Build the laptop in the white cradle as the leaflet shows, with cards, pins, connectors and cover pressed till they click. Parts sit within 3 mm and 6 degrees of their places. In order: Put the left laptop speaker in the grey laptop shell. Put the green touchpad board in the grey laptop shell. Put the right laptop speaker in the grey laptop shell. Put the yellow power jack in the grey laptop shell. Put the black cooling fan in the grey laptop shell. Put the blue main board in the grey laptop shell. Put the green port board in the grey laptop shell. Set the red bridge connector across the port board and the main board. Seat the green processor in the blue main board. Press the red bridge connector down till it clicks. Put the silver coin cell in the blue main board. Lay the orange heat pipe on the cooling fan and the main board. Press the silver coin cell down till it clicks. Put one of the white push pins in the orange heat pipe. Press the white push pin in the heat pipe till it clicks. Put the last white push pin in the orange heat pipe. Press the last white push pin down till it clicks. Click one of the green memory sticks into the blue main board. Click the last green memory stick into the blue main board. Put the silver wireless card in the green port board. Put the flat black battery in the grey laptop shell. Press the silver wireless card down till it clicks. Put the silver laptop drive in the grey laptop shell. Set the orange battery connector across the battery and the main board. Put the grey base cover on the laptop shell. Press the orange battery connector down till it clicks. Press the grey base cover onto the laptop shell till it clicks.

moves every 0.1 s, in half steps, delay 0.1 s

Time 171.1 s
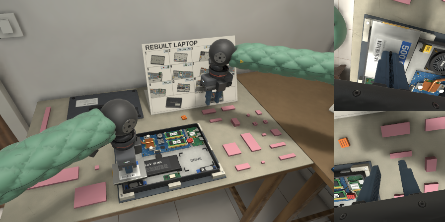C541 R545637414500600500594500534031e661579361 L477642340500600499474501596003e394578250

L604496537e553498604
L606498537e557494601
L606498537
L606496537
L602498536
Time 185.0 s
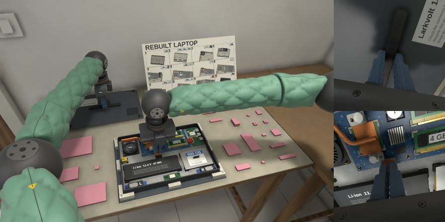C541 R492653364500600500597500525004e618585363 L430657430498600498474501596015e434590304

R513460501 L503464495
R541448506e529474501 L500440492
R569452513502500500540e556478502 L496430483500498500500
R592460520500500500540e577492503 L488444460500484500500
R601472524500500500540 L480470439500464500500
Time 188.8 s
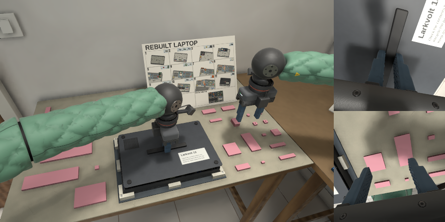C541 R571630384499600501597500525060e693575349 L500647363501600500526500403015e410570276

hold
L497498495500500502500
L492502494
L495504495
L498506499
L500506498
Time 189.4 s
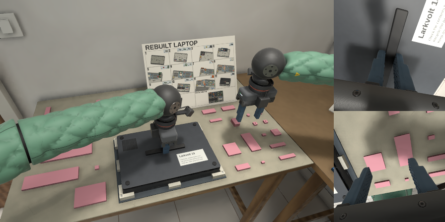C541 R571630384499600501597500525060e693575349 L499648363500600500526500403015e409571276

L500506498
L501504498
L500504498
L500504498
hold
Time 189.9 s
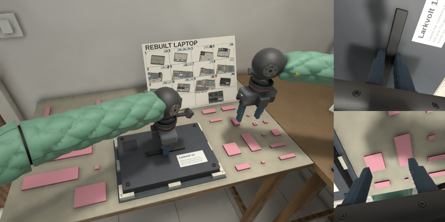C541 R571630384499600501597500525060e693575349 L499650363499600501526501403015e409572276

hold
L500496498
L499488496
L500486498
L500488498
L501490498
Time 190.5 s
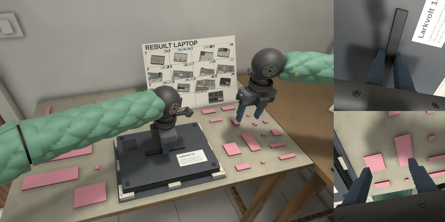C541 R571630385500600501597500525060e693575349 L498649363500600500526500403015e409571276

hold
hold
hold
L500500498
hold
L501500498
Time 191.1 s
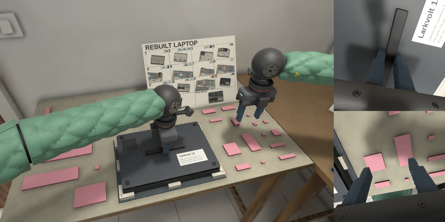C541 R571630384499600501597500525060e693575349 L498648363500600500526500403015e409571276

L501500498
L500504498
L500506498
L500506498
L500504498
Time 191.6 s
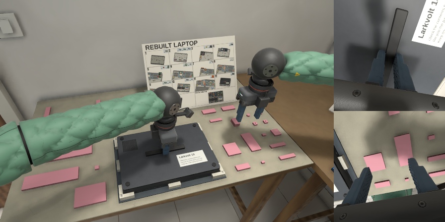C541 R571630384499600501597500525060e693575349 L499650363500600500526501403015e409572276

hold
L500504498
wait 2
L500496498
L500490498
L500486498e506496507
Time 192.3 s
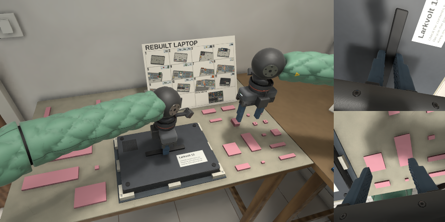C541 R571631385500600501597500525060e693576349 L499649363500600500526500403015e409572276

L500486498
hold
hold
hold
L501498498
L501500498
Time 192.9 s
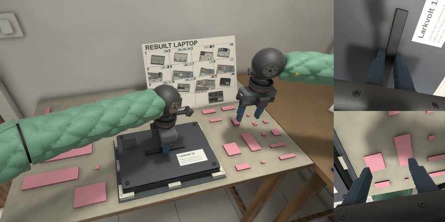C541 R571630384499600501597500525060e693576349 L499648363500600500526500403015e410571276

L501500498500502498500
L500500498
L500502498500500500500
L501504498
L501504498
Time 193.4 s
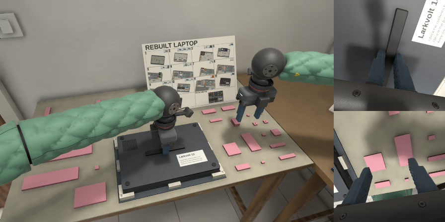C541 R571630384499600501597500525060e693576349 L499650363500600500525500403015e409571276

L500504498
hold
L500504498
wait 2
L501508498
L501512498
L499520496
L499530496
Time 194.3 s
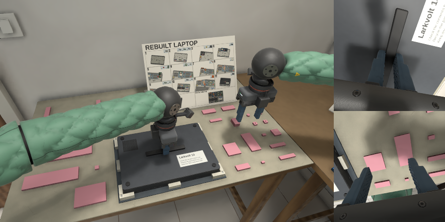C541 R571630384499600501597500525060e693576349 L499650363500600500525500403015e410572276

hold
hold
L500514498
L500502498
L500500498
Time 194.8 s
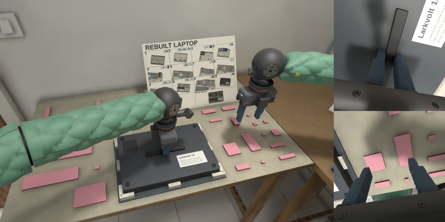C541 R571631385499600501597500525060e693576350 L499650363500600500525500403015e409572276

hold
hold
hold
L500500498500500500510
L500500498500500500508
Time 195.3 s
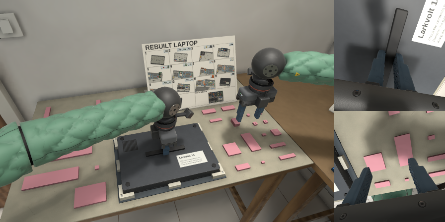C541 R571630384499600501597500525060e693576349 L499650363500600500525500403015e409572276

hold
hold
L501494498
L499476494e505492505
L491456490e501482496
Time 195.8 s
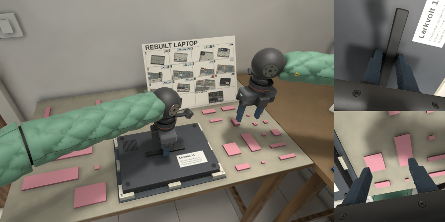C541 R571630385500600501597500525060e693575349 L499650363500600500525500403023e409571275

L472440478e485480473
L452434465500500500540
L437428456500500500540
L432426453500500500540
L432430453500500500530
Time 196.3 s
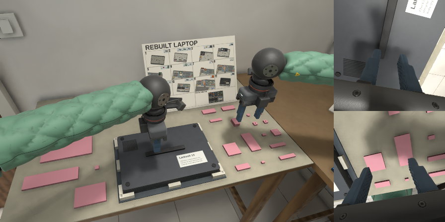C541 R571630384499600501597500525060e693576349 L487633355500600500525500403051e401565260

L442440459e473488443
L455450468
L470466479
L486482487
L497492495
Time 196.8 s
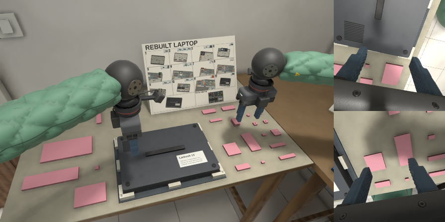C541 R571630384500600501597500525060e693576349 L475620346500600500525500403070e395563247

hold
hold
hold
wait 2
L504496499
hold
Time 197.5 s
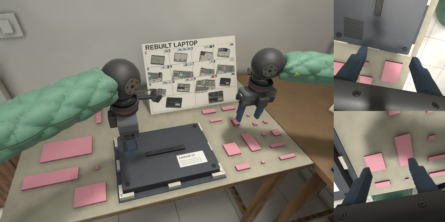C541 R571630384500600501597500525060e693576349 L474620346500600500525500403070e395563247

hold
L501498498
hold
hold
hold
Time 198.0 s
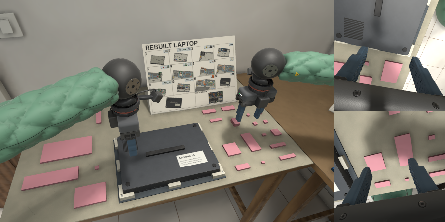C541 R571630384500600501597500525060e693576349 L475620346500600500525500403070e395563247

hold
hold
hold
hold
hold
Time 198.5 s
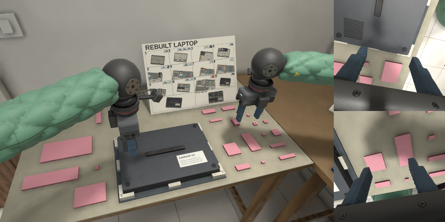C541 R571630384500600501597500525060e693576349 L475620346500600500525500403070e395563247

done
